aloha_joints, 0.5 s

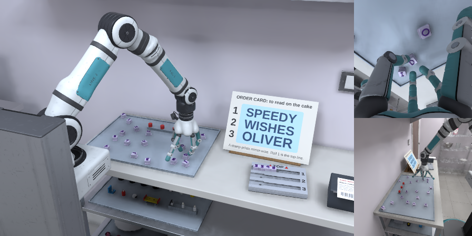R joints 28 37 106 0 38 62, 521 -244 48, 0 0 -100, -1 -100 0, 32, tips 0 -24 146, 111 -36 130, 14 19 146, -14 19 146, -113 -37 129. Torso joints 750. Base. Camera -716 -707 860, 83 34 -45, 37 -93 -2
[0.488, 0.643, 1.841, 0.000, 0.657, 1.091, 0.20, 0.000, -0.024, 0.146, 0.111, -0.036, 0.130, 0.014, 0.019, 0.146, -0.014, 0.019, 0.146, -0.113, -0.037, 0.129, 0.750, 0.000, 0.000, 0.000]

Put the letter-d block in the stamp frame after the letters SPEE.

[0.486, 0.683, 1.838, -0.001, 0.623, 1.112, 0.19, 0.000, -0.023, 0.146, 0.112, -0.036, 0.129, 0.014, 0.018, 0.146, -0.013, 0.018, 0.146, -0.112, -0.036, 0.130, 0.750, 0.000, 0.000, 0.000]
